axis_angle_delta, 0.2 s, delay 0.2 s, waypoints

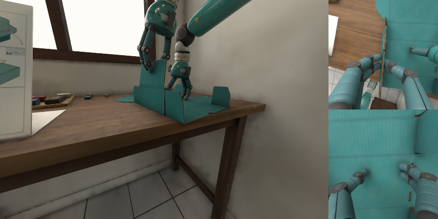R 617 -234 20, 14 3 -99, 33 -94 2, 70, tips 0 -43 145, 12 42 146, -12 46 146. L 528 -107 138, 24 20 -95, 35 -93 -11, 0, tips 0 6 145, 12 -11 146, -12 -11 148. Base. Head -18 16. Camera 176 -29 103, 91 -30 -27, -31 -95 0

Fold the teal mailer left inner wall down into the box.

right position: 0.1 -0.1 -0.8; rotation: 0.25 0.76 -0.60 1.2; gripper: 6.8; thumb: 0.0 0.0 0.0; index: 0.0 0.0 0.0; middle: 0.0 -0.6 0.1
left position: -0.5 0.9 1.9; rotation: -0.90 -0.30 -0.30 5.0; thumb: 0.0 0.0 0.0; index: 0.0 -0.1 0.0; middle: 0.0 -0.2 0.0
base: 0.0 0.0 0.0
